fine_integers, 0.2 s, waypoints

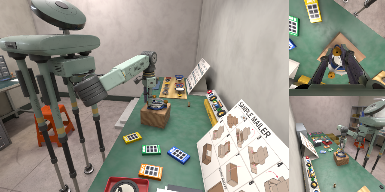R 566 156 162, 0 0 -100, -76 65 0, 24. Base. Camera 947 -542 533, -47 79 -40, 87 50 -2
56581,15602,16151,13071,-28547,46,2386,0,0,0

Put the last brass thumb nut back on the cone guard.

56654,15724,16151,5910,-30829,37,1933,1,3,1
